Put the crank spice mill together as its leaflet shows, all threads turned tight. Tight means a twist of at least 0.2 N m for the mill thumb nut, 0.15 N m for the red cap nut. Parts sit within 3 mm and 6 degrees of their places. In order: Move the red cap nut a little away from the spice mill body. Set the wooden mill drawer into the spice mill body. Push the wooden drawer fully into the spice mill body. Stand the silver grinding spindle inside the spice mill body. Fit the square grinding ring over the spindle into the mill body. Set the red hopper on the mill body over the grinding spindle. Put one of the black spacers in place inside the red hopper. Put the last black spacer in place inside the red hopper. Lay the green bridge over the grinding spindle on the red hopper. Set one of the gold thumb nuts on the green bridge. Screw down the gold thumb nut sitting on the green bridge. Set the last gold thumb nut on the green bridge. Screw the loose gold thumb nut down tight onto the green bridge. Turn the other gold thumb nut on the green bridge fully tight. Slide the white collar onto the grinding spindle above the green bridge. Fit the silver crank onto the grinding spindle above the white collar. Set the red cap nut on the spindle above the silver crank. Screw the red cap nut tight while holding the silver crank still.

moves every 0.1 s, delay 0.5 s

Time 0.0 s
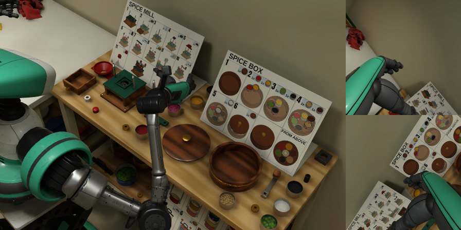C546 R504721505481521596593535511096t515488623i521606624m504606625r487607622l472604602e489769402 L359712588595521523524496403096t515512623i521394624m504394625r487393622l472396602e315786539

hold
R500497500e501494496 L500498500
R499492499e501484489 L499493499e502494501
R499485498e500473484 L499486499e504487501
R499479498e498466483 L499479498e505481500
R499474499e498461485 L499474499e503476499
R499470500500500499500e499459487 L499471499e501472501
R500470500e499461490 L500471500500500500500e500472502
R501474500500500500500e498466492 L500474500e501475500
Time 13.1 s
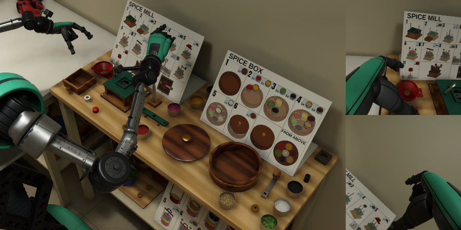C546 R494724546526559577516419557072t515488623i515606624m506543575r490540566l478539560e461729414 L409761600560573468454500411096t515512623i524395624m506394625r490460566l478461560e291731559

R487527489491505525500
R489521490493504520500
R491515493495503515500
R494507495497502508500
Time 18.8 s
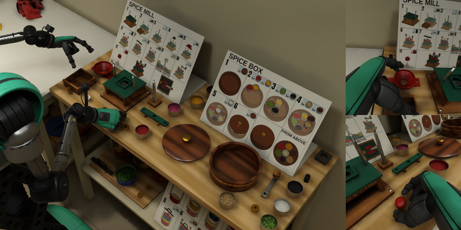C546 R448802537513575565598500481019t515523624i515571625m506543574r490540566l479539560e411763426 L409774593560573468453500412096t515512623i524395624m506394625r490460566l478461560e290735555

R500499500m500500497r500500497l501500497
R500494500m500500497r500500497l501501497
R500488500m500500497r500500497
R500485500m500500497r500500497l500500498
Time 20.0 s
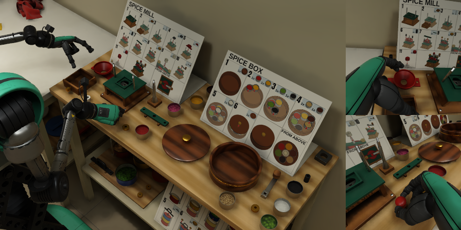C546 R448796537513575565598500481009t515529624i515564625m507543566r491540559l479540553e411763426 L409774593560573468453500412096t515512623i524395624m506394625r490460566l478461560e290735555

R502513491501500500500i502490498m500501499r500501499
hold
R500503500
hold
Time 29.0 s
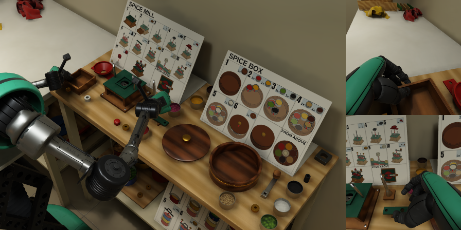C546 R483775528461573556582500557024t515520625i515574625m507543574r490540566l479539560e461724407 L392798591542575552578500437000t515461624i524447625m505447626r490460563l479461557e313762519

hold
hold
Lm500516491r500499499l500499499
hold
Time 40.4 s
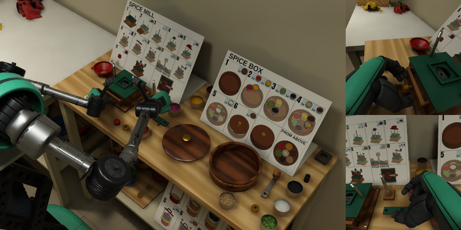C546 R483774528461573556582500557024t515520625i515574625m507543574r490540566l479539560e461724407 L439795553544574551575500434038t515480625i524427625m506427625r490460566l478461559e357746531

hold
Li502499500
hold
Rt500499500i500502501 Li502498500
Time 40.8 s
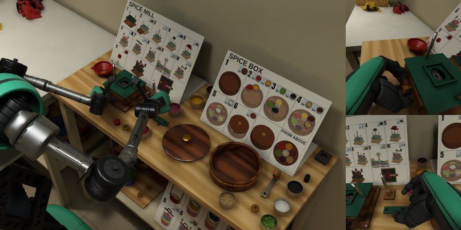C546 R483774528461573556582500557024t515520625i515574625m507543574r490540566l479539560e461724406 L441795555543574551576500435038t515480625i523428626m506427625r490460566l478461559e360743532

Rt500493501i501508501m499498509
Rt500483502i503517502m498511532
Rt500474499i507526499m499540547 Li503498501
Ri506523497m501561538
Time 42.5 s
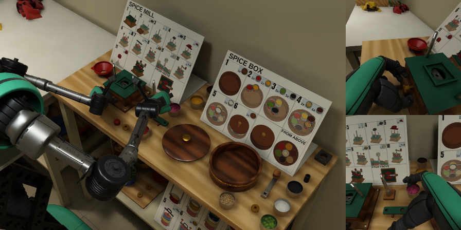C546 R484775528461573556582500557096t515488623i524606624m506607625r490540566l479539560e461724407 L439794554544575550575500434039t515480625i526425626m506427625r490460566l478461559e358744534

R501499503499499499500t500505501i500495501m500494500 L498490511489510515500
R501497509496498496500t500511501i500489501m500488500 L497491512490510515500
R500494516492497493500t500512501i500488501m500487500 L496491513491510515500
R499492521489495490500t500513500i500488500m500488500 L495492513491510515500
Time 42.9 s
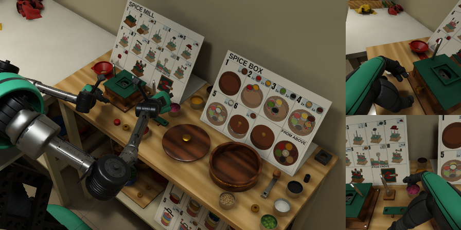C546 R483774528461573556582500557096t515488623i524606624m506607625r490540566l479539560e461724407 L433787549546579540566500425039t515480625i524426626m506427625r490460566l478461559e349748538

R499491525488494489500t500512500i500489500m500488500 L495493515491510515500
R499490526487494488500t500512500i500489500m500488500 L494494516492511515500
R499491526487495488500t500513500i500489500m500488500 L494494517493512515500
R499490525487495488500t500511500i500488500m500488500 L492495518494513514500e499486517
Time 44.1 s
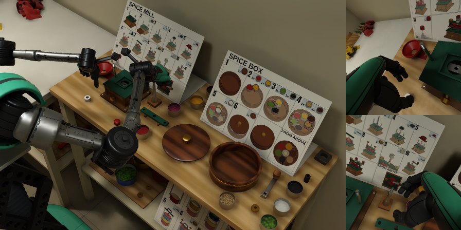C546 R484768549484597518570498571033t515523624i524571626m506571625r490540566l479539560e464726440 L425779566499600499522500402039t515480625i524427626m506427625r490460566l478461559e345735556

Rt500501500i500501500m501500500r501500500l501500500 L487497518499513484500
Ri500501500m500501500r500500501 L488498516497512483500e451490506
Rl500500501 L489498516496511483500e453488504
L488498516496510482500e456487501
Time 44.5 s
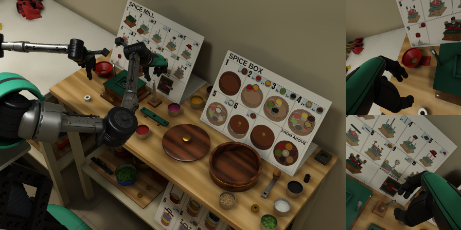C546 R484766557498600501565500576028t515524624i524568625m506568625r490540566l479539560e463722453 L419778576503600499496499400039t515480625i524427626m506427625r490460566l478461559e329733563

R500500500500500499500 L489499516495510482500
R500499500 L489499515494510482500
L490500515493509482500
L490500515493509482500
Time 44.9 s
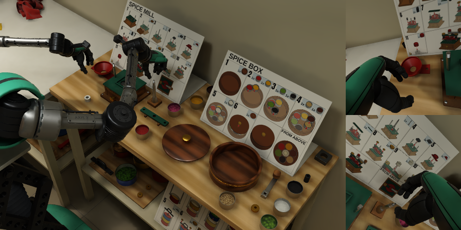C546 R484765557499600500565501576026t515527624i524568625m507568625r490540566l479539559e463722454 L415777583522598495480500402039t515480625i524427626m506427625r490460566l478461559e314731565

L491500514493508484500
L492500512494506487500
L495499508496504491500
L498499504498502495500
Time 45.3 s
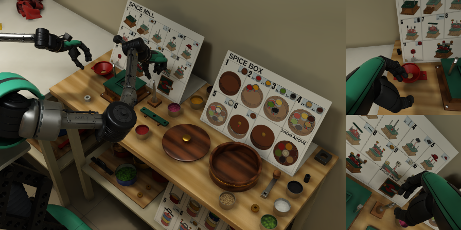C546 R484765557500600500565500576027t515526624i524568625m506569625r490540566l478539560e463722454 L412776588543589484466500406039t515480625i524427626m506427625r490460566l478461559e298726565

hold
hold
R500506500
R500512501e500500500
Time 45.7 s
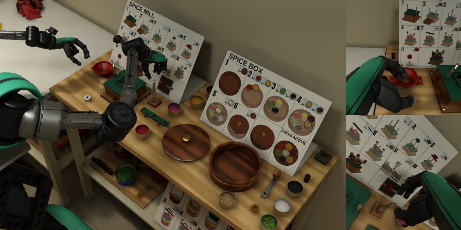C546 R484765557500600500565500576027t515526624i524568625m506569625r490540566l478539560e463722454 L409776593558576471456500410039t515480625i524427626m506427625r490460566l478461559e290721564

R500518501e499502501
R501518501
R501519500 L500500500
R500518500
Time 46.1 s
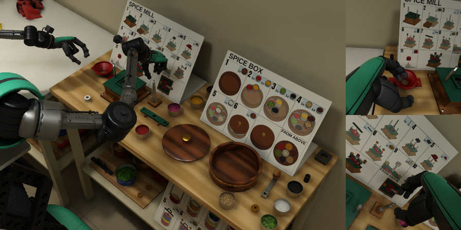C546 R484765557500600500565500576027t515526624i524568625m506569625r490540566l478539560e463722454 L409775594561573469454500411039t515480625i524427626m506427625r490460566l478461559e289720565

R500518499
R500517500
R500513500
R500511500
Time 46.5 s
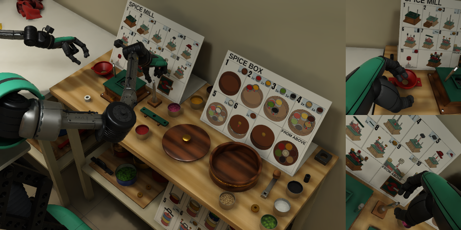C546 R484771558500600500565500576027t515526624i524568625m506569625r490540566l478539560e462723454 L409775594561573469454500411039t515480625i524427626m506427625r490460566l478461559e289720565

hold
hold
hold
R500500499t500505500i500495500m500496500
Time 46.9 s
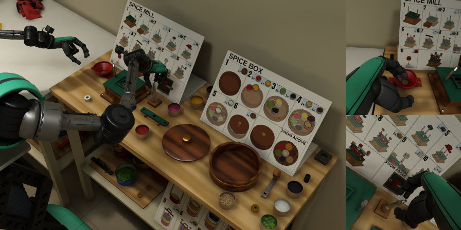C546 R485778558500600500565500576027t515526624i524568625m506569625r490540566l478539560e461725454 L409775594561573469454500411039t515480625i524427626m506427625r490460566l478461559e289720565

hold
Rt500505500i500495500m500496500
Rt500504500i500495500m500496500
Rt500503500i500495500m500496500
Rt500504500i500495500m500496500
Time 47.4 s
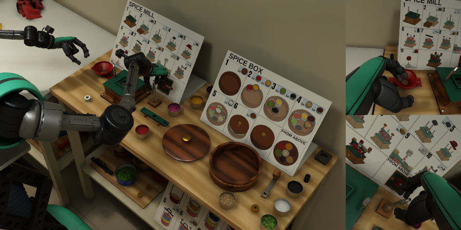C546 R485781558500600500565500576027t515526624i524568625m506569625r490540566l478539560e460726454 L409776594561573469454500411039t515480625i524427626m506427625r490460566l478461559e289720565

Rt500504500i500495500m500496500
Rt500504500i500494500m500496500
Rt500504500i500494500m500496500
Rt500499500i500499499m500495500
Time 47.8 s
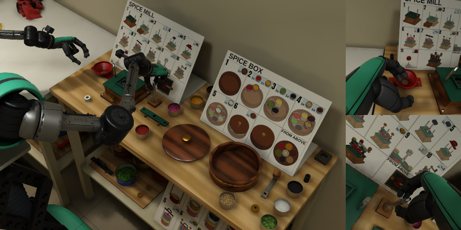C546 R485781558500600500565500576016t515532624i524562625m506564625r490540566l478539560e460727454 L409776594561573469454500411039t515480625i524427626m506427625r490460566l478461559e289720565

Rt500501499i500498499m501500500
Rt501509497i499495498m500498498r500500499l500500499
Rt501516495i498493498m500496497r500500497l501500497
Rt501514496
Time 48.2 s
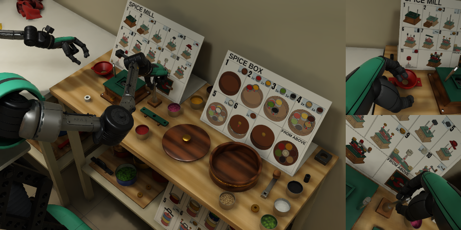C546 R485781558500600500565500576007t515535624i524556626m506558625r490540566l478539560e460727454 L409775594561573469454500411039t515480625i524427626m506427625r490460566l478461559e289720565

R500496500m499494498r500500497l501501497
R500491500r500500497l501500497
R500485500i499494498m500493497r500500497l500500498
R499484500r500500497l500500498
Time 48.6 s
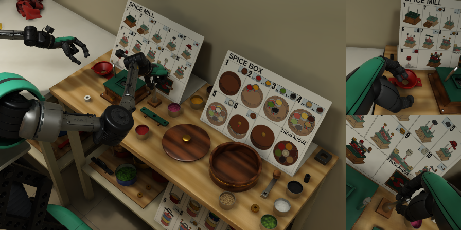C546 R485781558500600500565500576004t515536624i524553625m506557625r490540566l478539559e460727454 L409776594561573469454500411039t515480625i524427626m506427625r490460566l478461559e289720565

R499486500t502512496i498494498r500500497l500500498
Rt502514495i498494497m499492496l500501498
Rt502516494i498493497m499491495r500501498l500501498
Rl500501498
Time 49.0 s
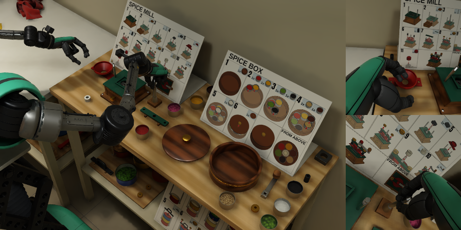C546 R485780558500600500565500576002t515538624i524552625m506557625r490540561l479540555e461726454 L409776594561573469454500411039t515480625i524427626m506427625r490460566l478461559e289720565

Rr500501499
R500497500r499501499l500501499
R500489500500499500500
R499479501501497500500
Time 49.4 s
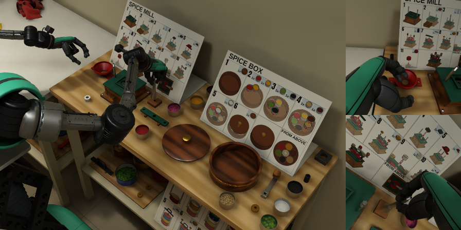C546 R484775558500600500565500576001t515538624i524551625m506557625r490540558l479540553e461725454 L409775594561573469454500411039t515480625i524427626m506427625r490460566l478461559e289720565

R498468501501496500500m499491496r500502499
R497462500500495500500
R494459501500494499500
R491459503501494499500e507484501
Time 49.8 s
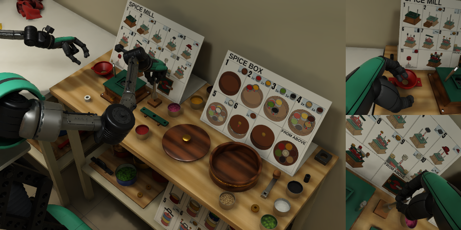C546 R485775558500600500565500576001t515538624i524551625m506557625r490541557l478541551e461725454 L409776594561573469454500411039t515480625i524427626m506427625r490460566l478461559e289720565

R485463505501494499500t501514495i498495498m500490495
R479466507501494500500
R471474509500493500500
R466481511500493499500
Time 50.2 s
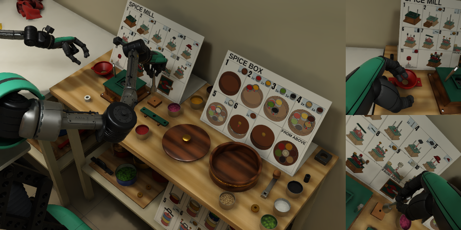C546 R484765558500600501561499579000t515539624i524550625m505557625r490543556l478542551e463722453 L409776594561573469454500411039t515480625i524427626m506427625r490460566l478461559e289720565

R462491512500494499500
R461498513501494500500
R463508512501495500500
R467516512501495500500
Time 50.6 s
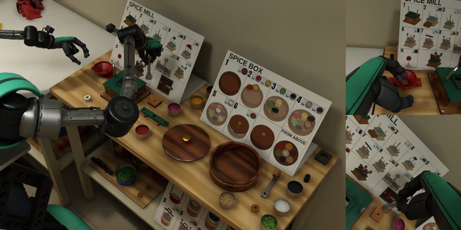C546 R477748560501600502553497585000t516540624i523550625m505557625r490543556l478542551e465716455 L409776594561573469454500411039t515480625i524427626m506427625r490460566l478461559e289720565

R474526509500496500500t500514495m501489495
R483532507e493510504
R491532504500499500500
R497526502t500514495i499496499m499490495
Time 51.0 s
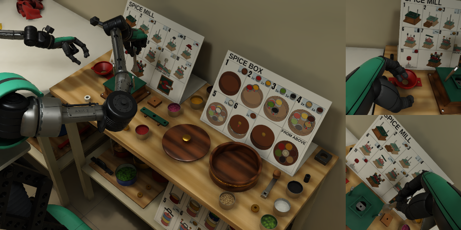C546 R463745565502600503545496589000t516540624i523550625m505557625r490543556l478542551e462717460 L409776594561573469454500411039t515480625i524427626m506427625r490460566l478461559e289720565

R499515500
hold
Rm500488494
hold
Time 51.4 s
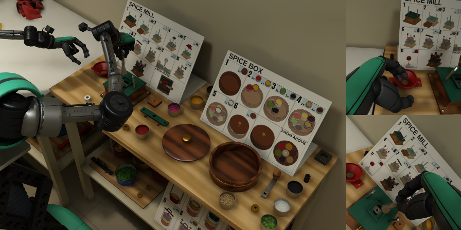C546 R454755569502600503542496591000t515539624i523550625m506558625r490543556l478542551e460720462 L409776594561573469454500411039t515480625i524427626m506427625r490460566l478461559e289720565

hold
hold
R500503500503503498500
R500506499504506497500
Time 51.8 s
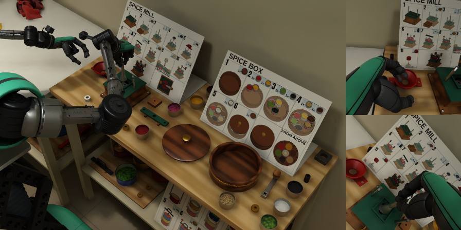C546 R453762569502600503541496591000t515540624i524550625m505558625r490543556l478542551e459723462 L409776594561573469454500411039t515480625i524427626m506427625r490460566l478461559e289720565

R500509499503505498500
R500509499
R500509500t499513494
R500509500
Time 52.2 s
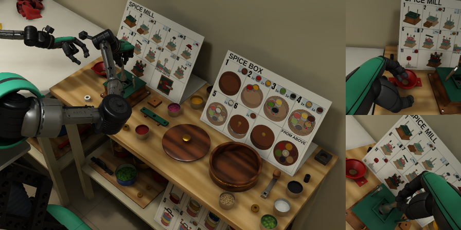C546 R453762569502600503541496591000t515540624i524550625m505557625r490543556l478542551e459723462 L409776594561573469454500411039t515480625i524427626m506427625r490460566l478461559e289720565

hold
hold
hold
hold
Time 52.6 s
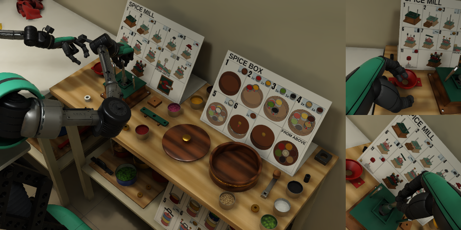C546 R453765569505600507546491588000t515540624i524550625m505557625r490543556l478542551e458726461 L409776594561573469454500411039t515480625i524427626m506427625r490460566l478461559e289720565

hold
R499500499501501499500
R499501499502503499500
R499503499
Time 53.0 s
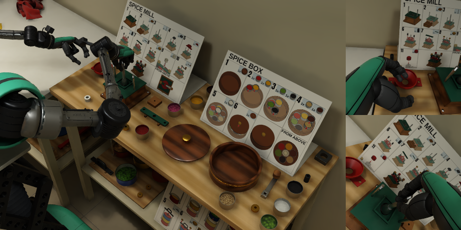C546 R453767569505600507546491588000t515539623i523549625m505557625r490543556l478542551e457726461 L409776594561573469454500411039t515480625i524427626m506427625r490460566l478461559e289720565

R499504500t499514495i499498498m500488493
R499505500
R500505500
R500503499i499497499m500489494
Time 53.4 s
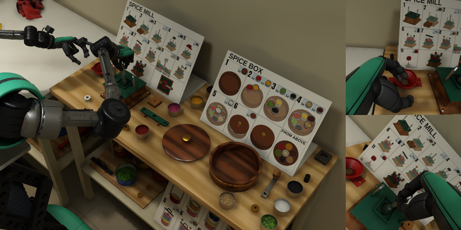C546 R453768569506600508547490588000t515539623i523549625m505557625r490543556l478542551e457727460 L409776594561573469454500411039t515480625i524427626m506427625r490460566l478461559e289720565

R500501499
hold
Rt499513495i499497499m500488493
hold
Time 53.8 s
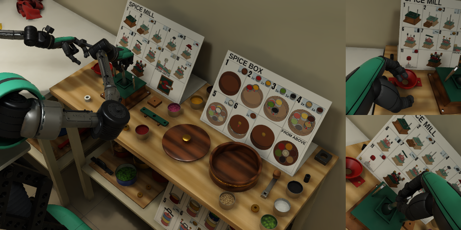C546 R453769569506599509548489587000t515539623i523550624m505557625r490543556l478542551e457728460 L409776594561573469454500411039t515480625i524427626m506427625r490460566l478461559e289720565

R500500500t499507498i500499500m500494497
Rt500501500i500500499m500500501
Rt500499500i500501500m500501500
Rt500498500i500502500m500501500
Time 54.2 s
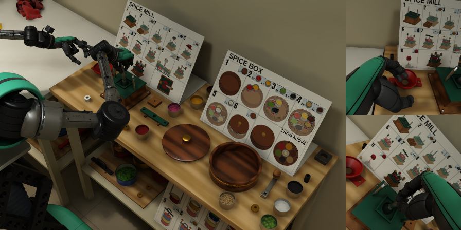C546 R453770569506599509548489587000t515539623i523550625m505557625r490543556l478542551e457728460 L409776594561573469454500411039t515480625i524427626m506427625r490460566l478461559e289720565

Ri500503500m500502499
Rt500497500i500503500m500502500
Rt500492500i502514500m501508499r500498503l501498502
Ri501516501m501508500r500497504l501497503
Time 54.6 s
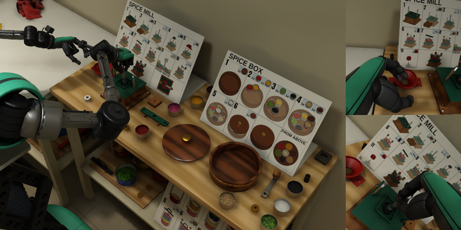C546 R453770569506599509548489587000t515539624i524550625m505558625r490543556l478542551e457728460 L409776594561573469454500411039t515480625i524427626m506427625r490460566l478461559e289720565

Ri499514500m502506500r500498507l500498505
Rt500497501i499503501m501500501
Rm501497500r500499503l500500503
Ri500497500m500497500r500500502
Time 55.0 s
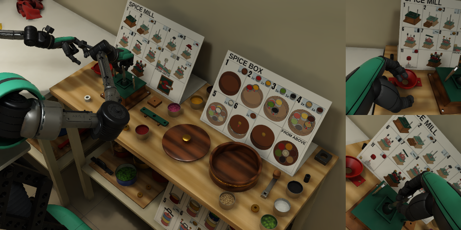C546 R453770569506599509548489587005t514537624i524553624m504561625r490543556l478542551e457728460 L409776594561573469454500411039t515480625i524427626m506427625r490460566l478461559e289720565

Rt501500500i500498500r500500502l501500502
Rr500500502
Rl501500502
R500498500r500500501
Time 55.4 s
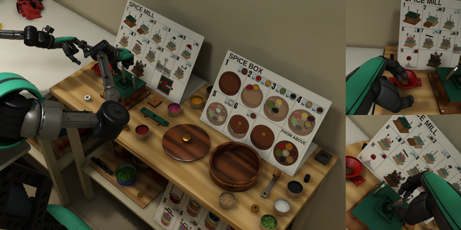C546 R453770569506599509548489587024t514529624i524568625m506568625r490540563l478539556e457728460 L409776594561573469454500411039t515480625i524427626m506427625r490460566l478461559e289720565

R500489500l500500501
R500478500
R500472500
R500473500
R500482500
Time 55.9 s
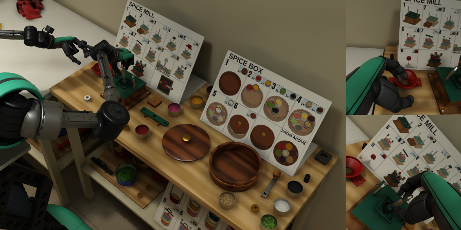C546 R453770569506599509548489587022t515529624i524565626m506565625r490540566l479539559e457728460 L409776594561573469454500411039t515480625i524427626m506427625r490460566l478461559e289720565

Re503494501
hold
hold
hold
